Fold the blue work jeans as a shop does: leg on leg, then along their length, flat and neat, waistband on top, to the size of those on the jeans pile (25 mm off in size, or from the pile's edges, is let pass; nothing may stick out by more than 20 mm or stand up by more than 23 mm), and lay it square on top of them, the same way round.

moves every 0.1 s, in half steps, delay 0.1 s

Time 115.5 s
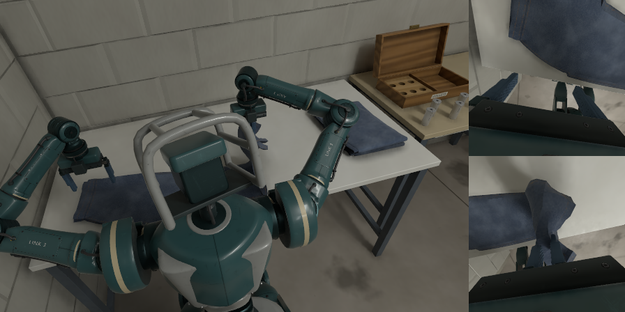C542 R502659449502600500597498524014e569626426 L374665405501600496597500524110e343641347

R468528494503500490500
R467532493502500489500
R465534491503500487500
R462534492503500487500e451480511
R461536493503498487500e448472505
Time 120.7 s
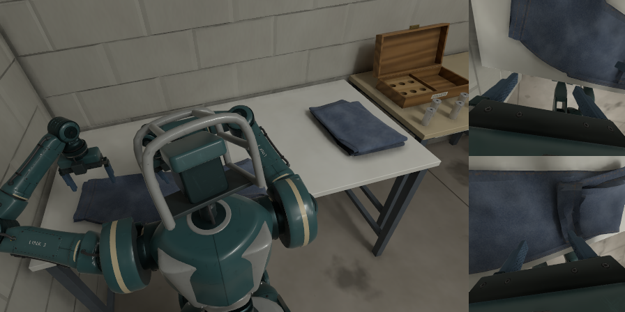C542 R435691435526596506594474523080e496629430 L374665405501600496597500524110e343641347

R509500502499494502500
R517500504498486506500
R522500505496482507500
R523500507495480506500
R526500509495478506500
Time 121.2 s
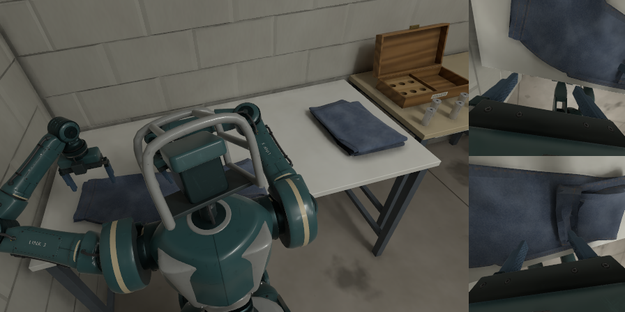C542 R439691436522597506592478533080e501628432 L374665405501600496597500524110e343641347

R529500509496476507500
R532502509495474509500
R533502507494472510500
R535500509494470510500
R535500509495470509500
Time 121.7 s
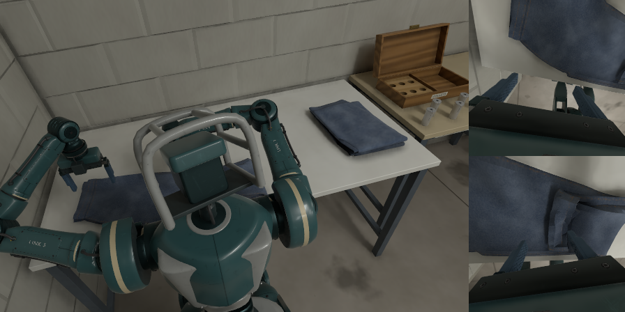C542 R447692438512599505582487555080e514629437 L374665405501600496597500524110e343641347

R536502510492468509500
R536502510492468509500
R538502511494468510500
R536502510495466509500
R538504511496464505500
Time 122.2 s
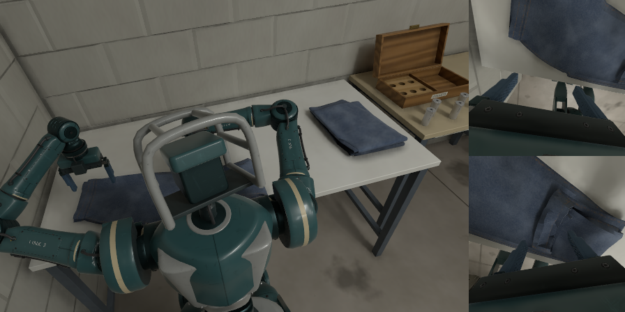C542 R457692441502600502563498578080e530632440 L374665405501600496597500524110e343641347

R539506510499462502500e543506500
R539508510500462500500
R539510510500462500500
R539514510500462500500
R538516511500464500500
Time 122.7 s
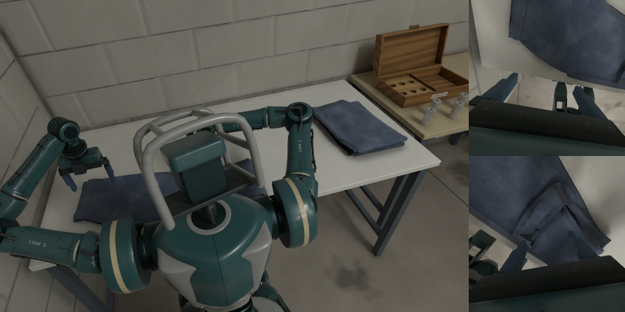C542 R468694443500600500531500595080e542635440 L374665405501600496597500524110e343641347

R535516509500464500500
R530518508501464498500
R526518506501466498500
R522520505500470500500
R519522506500474500500
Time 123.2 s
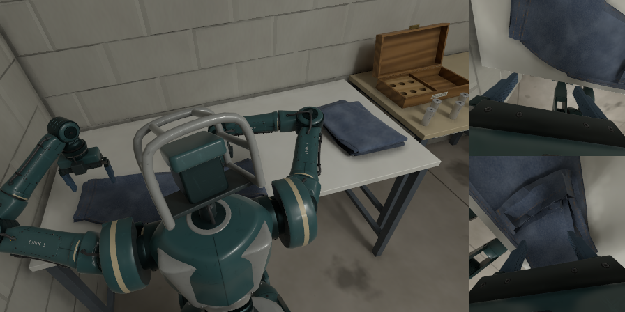C542 R476699445500600501499499600080e550639439 L374665405501600496597500524110e343641347

R515524505500476500500
R510528503500480500500
R507530501500486500500
R507530501500488500500
R504528501500490500500
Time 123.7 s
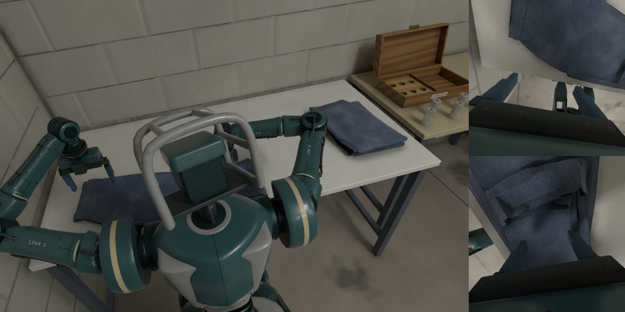C542 R479706446500600501480499598080e554644439 L374665405501600496597500524110e343641347

R502518501
hold
R500500500500500500500
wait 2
R500502500
R500506500
R500508500
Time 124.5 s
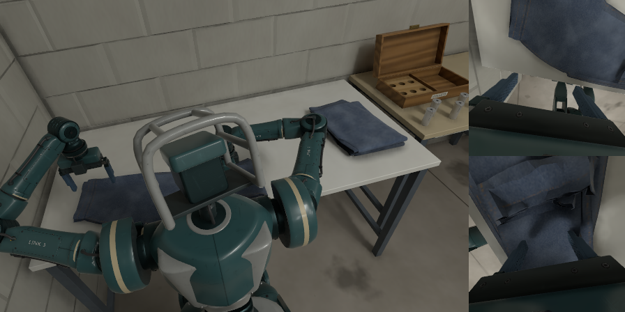C542 R480709446500600500477499597080e554646439 L374665405501600496597500524110e343641347

R500508500
R500506500
R500506500
R500508500
R500508500
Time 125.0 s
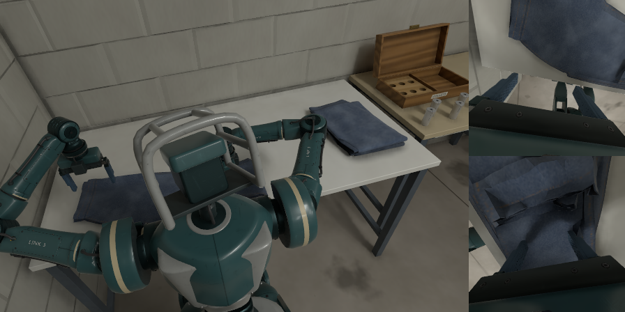C542 R480711446500600500477500597080e554647439 L374665405501600496597500524110e343641347

R500506500
R500506500
R500508500
R500508500e497496500
R500508500
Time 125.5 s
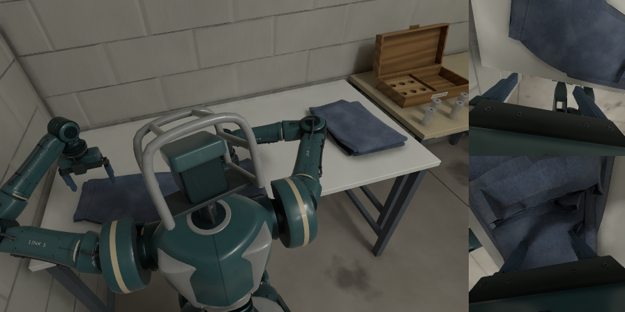C542 R480713446500600501477499597080e554648439 L374665405501600496597500524110e343641347

R500500500
hold
hold
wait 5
R498500499
R496498499
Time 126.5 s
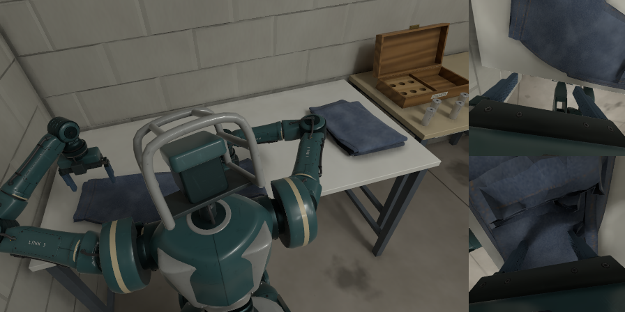C542 R480713446500600501477499597080e554647439 L374665405501600496597500524110e343641347

R484498497
R473498495
R468500491
R468500491
R468500491
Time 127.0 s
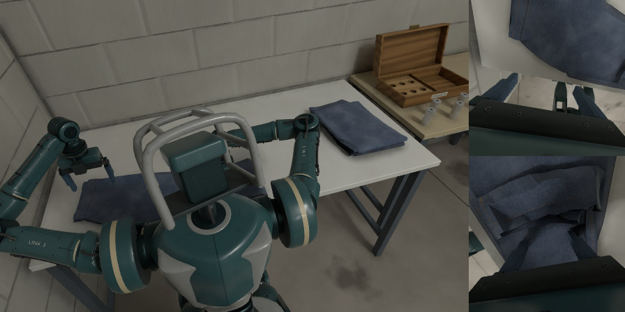C542 R474713445500600500477500597080e549647441 L374665405501600496597500524110e343641347

R467500493
R467500493
R468500491
R468502491
R468502491
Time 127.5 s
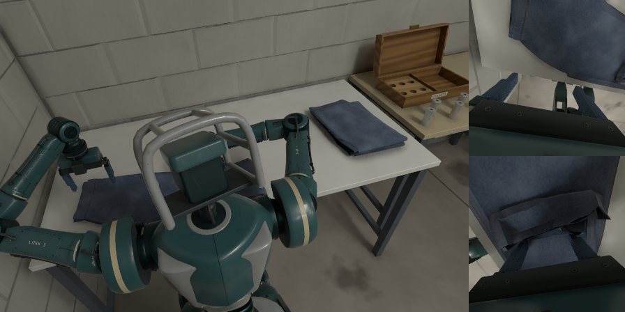C542 R465713443500600501477499597080e541647442 L374665405501600496597500524110e343641347

R470500492
R470500492
R470500492
R468500491
R468500491
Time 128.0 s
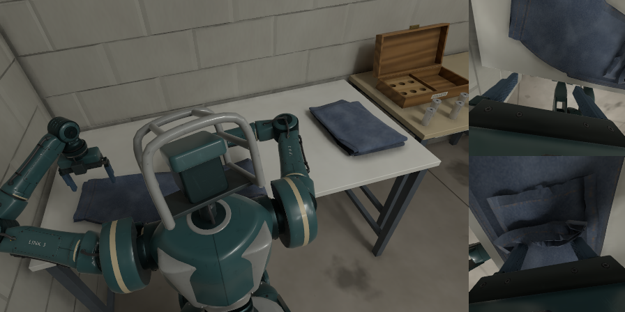C542 R457713441500600501477499597080e532647443 L374665405501600496597500524110e343641347

R468500491
R468500494
R470500492
R468500491
R470500492
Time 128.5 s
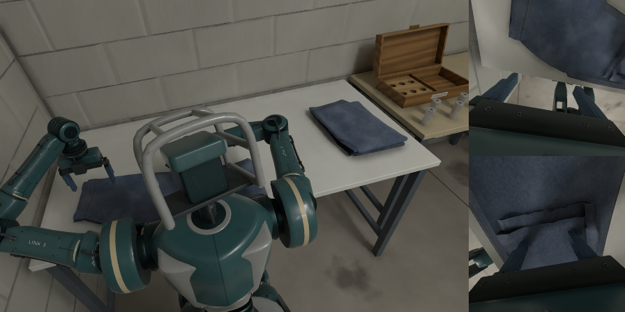C542 R449713439500600501477499597080e524648443 L374665405501600496597500524110e343641347

R481500497
R494500498
R500500500500500500500
hold
R497500500
R487500497
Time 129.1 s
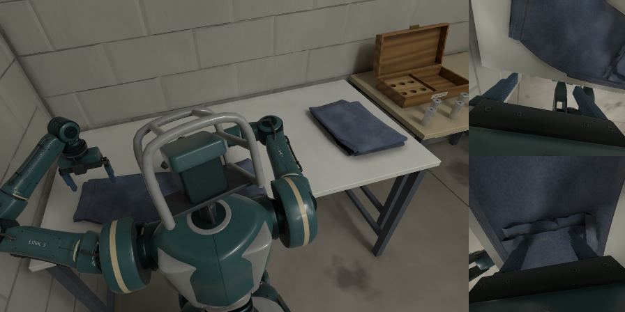C542 R445713438500600501477499597080e520648442 L374665405501600496597500524110e343641347

R477502493
R472502492
R471500494
R470500492
R471502491
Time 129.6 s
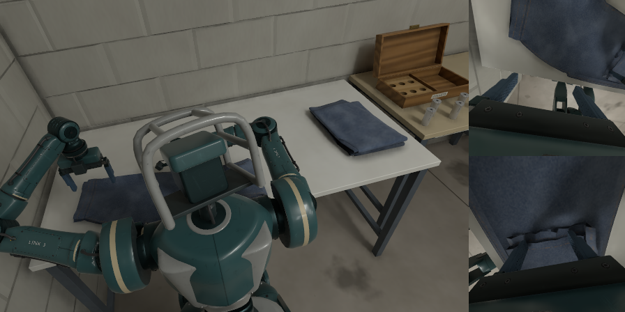C542 R439713436500600501477499597080e514648441 L374665405501600496597500524110e343641347

R472502492
R471500494
R471494497
R473488498
R473472503
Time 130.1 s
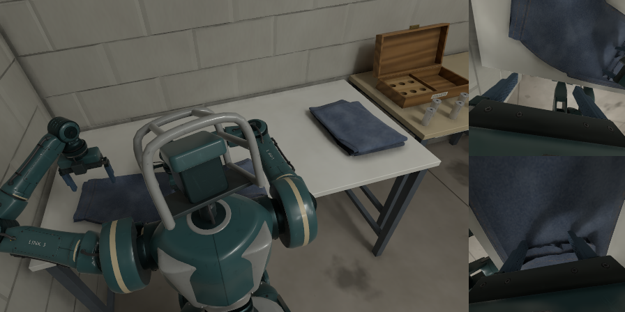C542 R432713435500600500477500597080e506649439 L374665405501600496597500524110e343641347

R474458509
R477440517
R485426524
R494418526
R502422528
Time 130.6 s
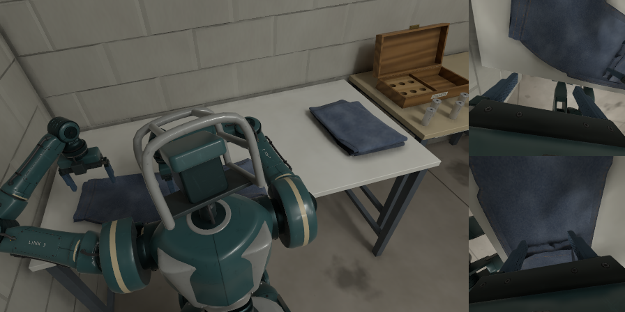C542 R425700438500600501477499597080e501643437 L374665405501600496597500524110e343641347

R506434524
R507450519
R505474510
hold
R500500500
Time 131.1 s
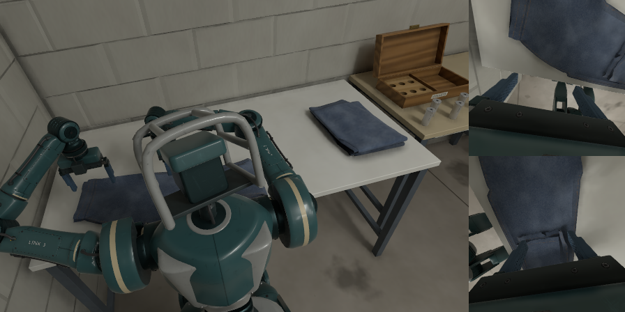C542 R427684444500600501477499597080e501636435 L374665405501600496597500524110e343641347

hold
R500500500500500500509 L499500502500500500460
R506500500500506500500 L492502506
R513500500500514500500 L485506514
R517502502500520500500 L480508520500502500500
R519502503500524500500 L479510521
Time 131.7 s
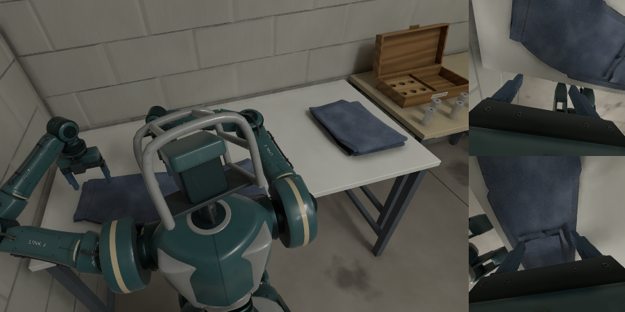C542 R428684443500600501481499598089e502636436 L373665407501600496597500524087e343641347

R520504501500526500500 L476510522
R520504501498528499500 L475512523502502501500
R521506500498528499500 L472516526
R523506501500530500500 L472518526503502500500
R523508501500532500500 L472518526
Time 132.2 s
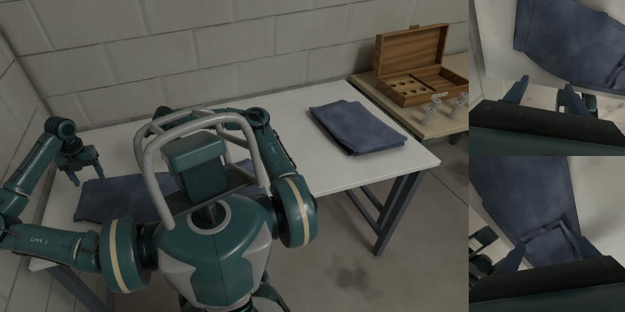C542 R433685444500600500506500600089e508636438 L366669413500600497598500522070e343642350

R523508501500534500500 L471520525
R523510501500534500500 L472524526502502501500
R523512501499536502500 L472526526
R521514500497536500500 L472526526502502501500
R520516501498536499500 L474528525503502500500
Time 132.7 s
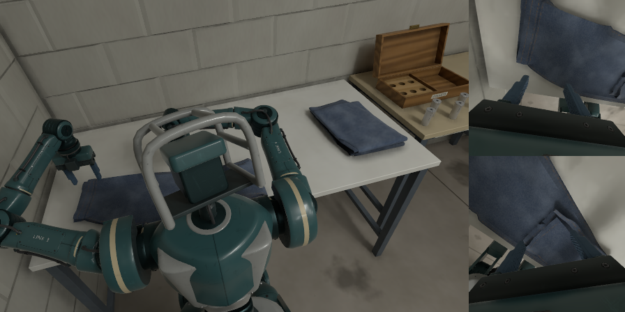C542 R439688444500600501537500593089e515636439 L358674420500600498598500521070e343644352

R520516501500538500500 L474528525
R518516500500538500500e517494502 L476530525500502500500
R518518500498536499500 L478530523502502501500
R516518500500536500500 L479534521502502501500
R514518499500536500500 L480532520503502500500
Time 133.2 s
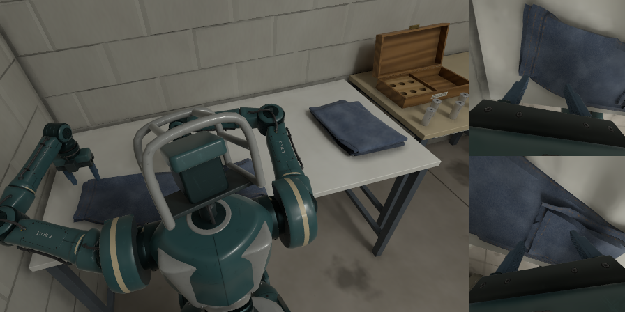C542 R445692444500600500567500575089e520635440 L351682427500600499598500519070e344646355

R513518500500536500500 L480532520e502498510
R511518499500532500500 L482532518502502501500e502500510
R511520499500528500500 L484530515
R508524499498524499500 L487532515
R508526499498522499500 L488532514
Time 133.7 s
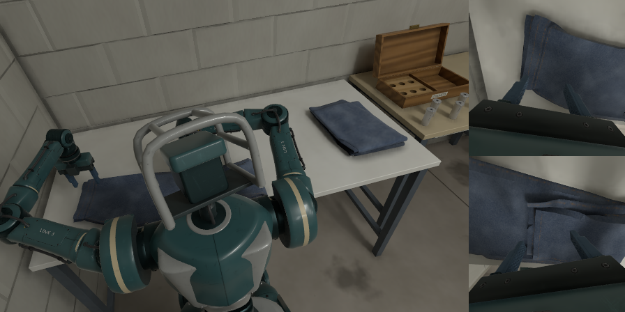C542 R448697444500600500586500550089e523636441 L346691432500600500598500517070e344647358

R507526498500520500500 L490532512
R507526498500520500500 L489532509
R506526500500518500500 L491532511
R504524501500516500500 L493530508
R503522500500514500500 L495526506
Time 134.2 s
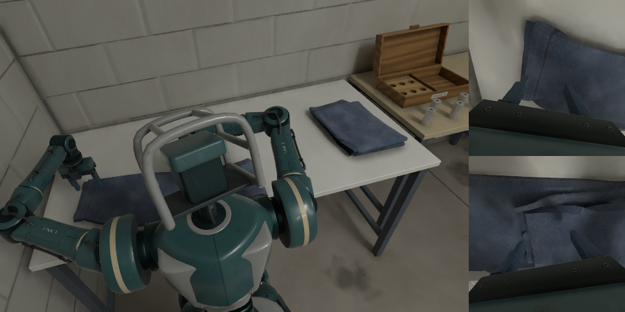C542 R450704444500600500594500533089e524639441 L343700435500600500599500517070e345650360

R503520500500512500500 L496522505
R499522504500508500500 L497514503
R498522511
R496518517
R495512522 L500500500
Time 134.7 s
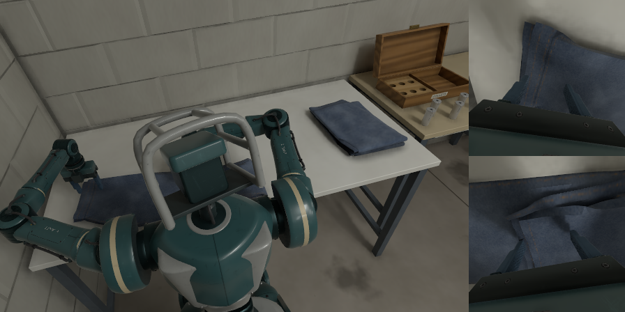C542 R450710445500600500597500524089e524642442 L343705436500600500599500517070e345651361

R494506526
R494502529
R492500530
R491500532
R491500532
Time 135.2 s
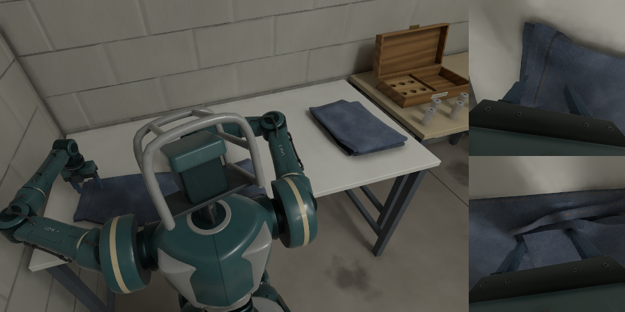C542 R449712452500600500597500524089e522644442 L343704436500600500598500517070e345651361

R491500532
R491500532
R492500530
R494502529
R492506528
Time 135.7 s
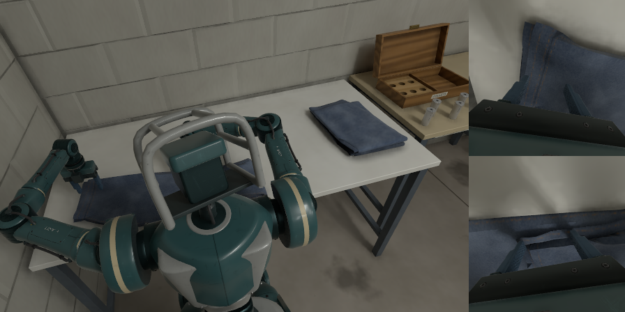C542 R446712460500600500597500524089e518646442 L343705436500600500599500517070e345651361

R492508528
R494506526
R494504526
R492500528
R494490526
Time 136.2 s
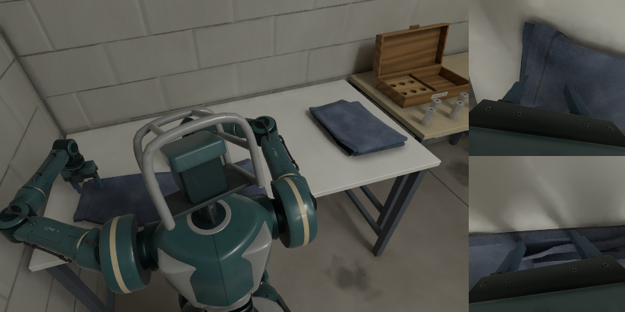C542 R445714468500600500597500524089e514648441 L343704436500600500599500517070e345651361

R495482522
R497486513
hold
hold
R502478501502500501521 L500502500
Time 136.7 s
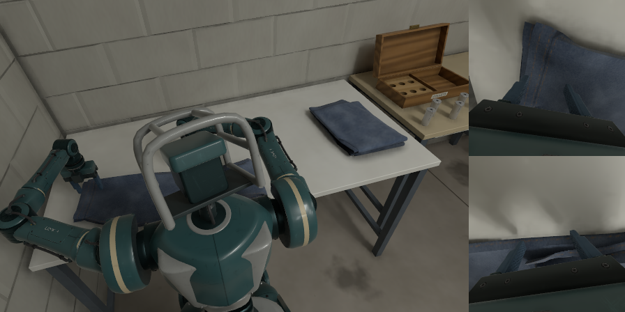C542 R444711472500600500597500524089e511648441 L343705436500600500599500517070e345651361

R505456504
R509442505 L500504500501502498500
R512438505 L500504500
R515440505 L500504500500500500500
R519444506 L500504500
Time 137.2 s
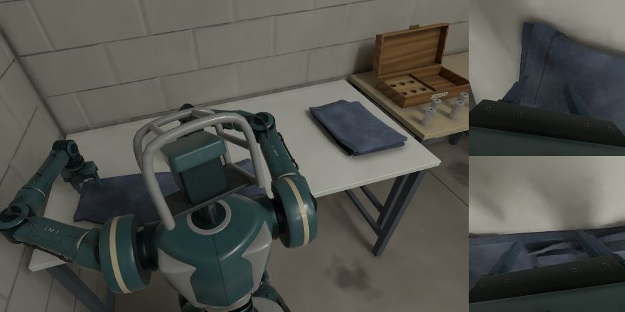C542 R445700473500600501597500524110e513642440 L342705436500600500599500516070e345651361

R526456506 L500506500
R529464506 L500506500
R535468509 L500506500
R542470510 L500506500
R552472510 L500506500
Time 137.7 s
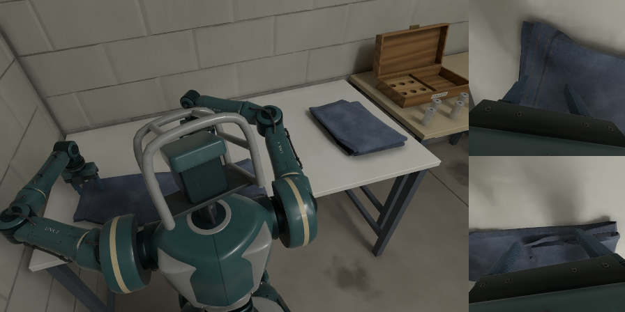C542 R452688475500600501597500524110e519636440 L342707436500600500599500517070e345652361

R559472511 L500504500
R565474513 L500506500
R571476513 L500506500
R578478514 L500506500
R585480515e570488489 L500506500
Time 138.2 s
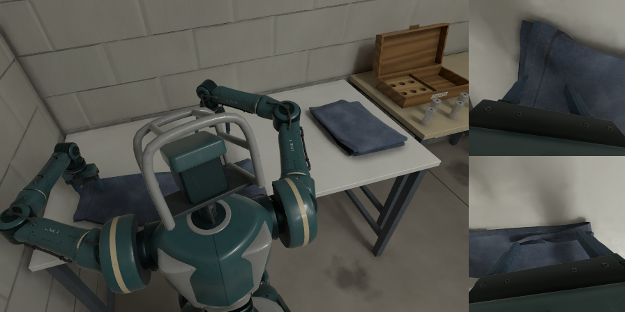C542 R468681478500600500597500524110e534633440 L342708436500600500599500517070e345652361

R592482516 L500506500
R595484515500502500500 L500506500
R596488517 L500506500
R596490517500500500500 L500506500501500498500
R596492517 L498504499
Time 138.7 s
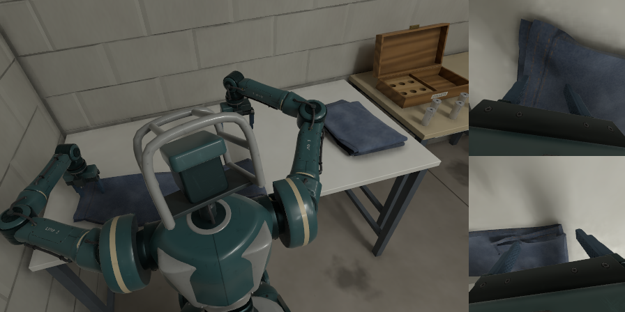C542 R493676482499600500597501523110e553632436 L342710436500600500599500517070e345653361

R595494515 L498504499
R590496514 L500504500
R586498513 L500504500
R577498511 L500504500
R566498509
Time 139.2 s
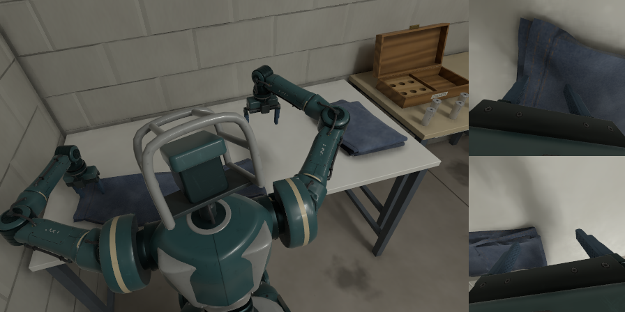C542 R518675485499600500597501523110e568635430 L342711436501600501599499517070e345653361

R539500507 L500502500
R513500503
hold
hold
hold
L500504500
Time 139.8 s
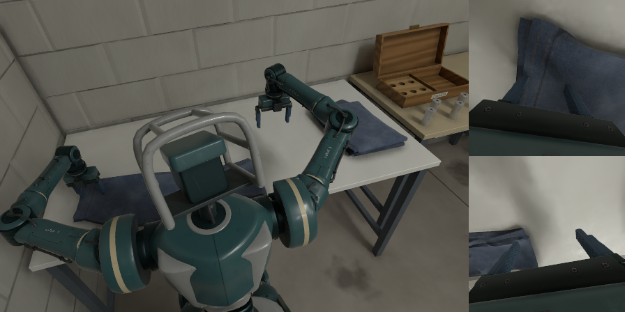C542 R527675487499600500597501523110e572636428 L342711436501600501599499517070e344653361

L500508500
L500510500
L500510500
L500510500
L500508500
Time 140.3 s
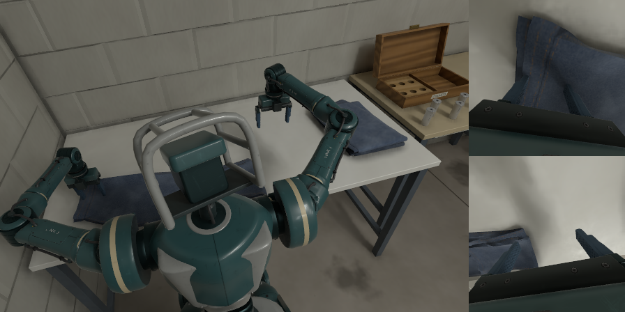C542 R527674487499600500597501523110e572636428 L342714436501600501599499517070e345654361

L500508500
L500510500
L500512500
L500500500
hold
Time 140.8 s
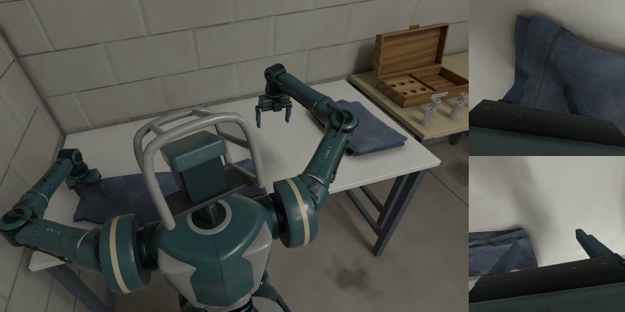C542 R527674486499600500597501523110e572636428 L342715436500600501599500517070e345654361

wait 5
L500504500
L500506500
L500508500
L502508501498500499495
L504508501
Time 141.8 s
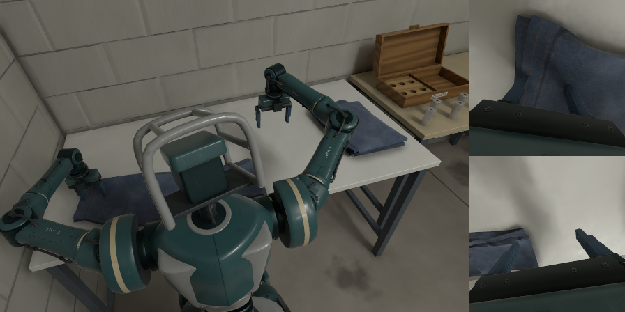C542 R527674486499600500597501523110e572636428 L342715436500600501599500517070e345654361

L507508501
L510508501501500498495
L513510500
L513510500500500497495
L511508502
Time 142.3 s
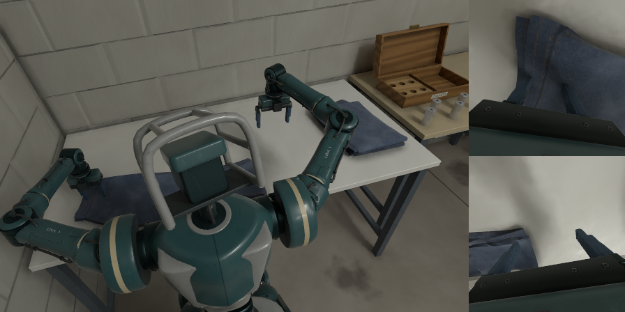C542 R527674486499600500597501523110e572636428 L344715436499600501599500517061e345655361

L513510500500502497495
L513510500
L511510499500500497495
L513510500
L513510500497500497495
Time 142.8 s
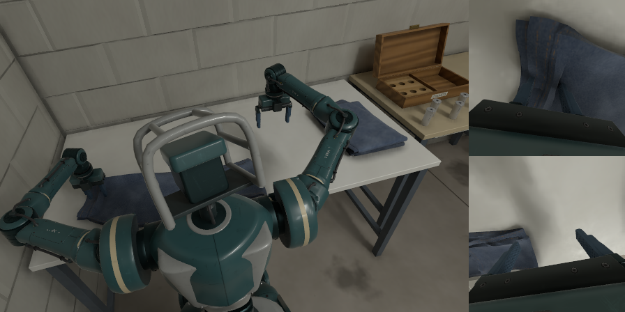C542 R527674486499600500597501523110e572636428 L346715437499600501599500516048e345655362

L513510500
L511510502500500497495
L513510500
L511510499500500497495
L508510499
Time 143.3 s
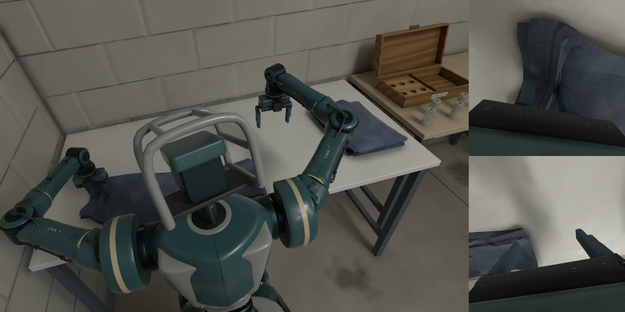C542 R527674486499600500597501523110e572636428 L348715437499600501599501517039e345655362

L506510500498500496495
hold
L504510498498500499495
hold
L503510500500502497495
